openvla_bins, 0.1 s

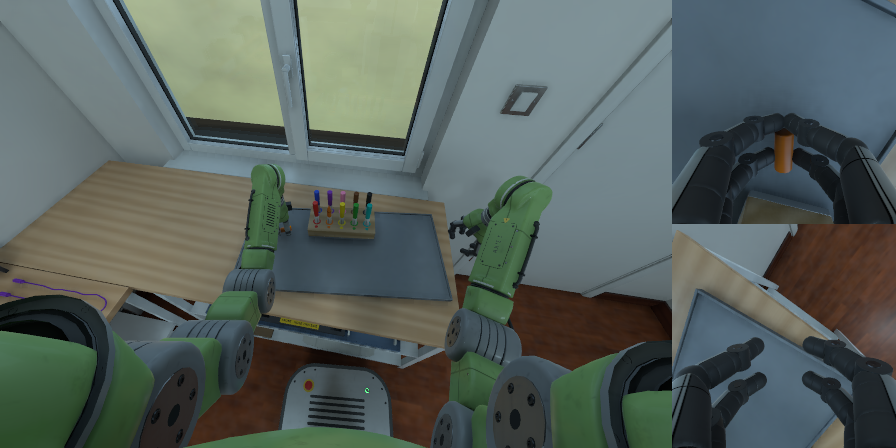R 393 51 712, 1 42 91, 44 81 -38, 34, tips 19 -25 147, 18 25 147, -18 25 147, -18 -25 147. L -197 19 854, -2 58 81, -27 -79 56, 0, tips 19 6 146, 18 -7 146, -18 -15 147, -18 15 146. Base. Camera 736, 0 -60 -80

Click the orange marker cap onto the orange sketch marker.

128 128 128 128 128 128 68 128 128 128 128 128 128 128 128 128 128 128 128 132 119 121 140 123 151 0 128 128 128 128 128 128 128 128 128 128 128 128 128 128 128
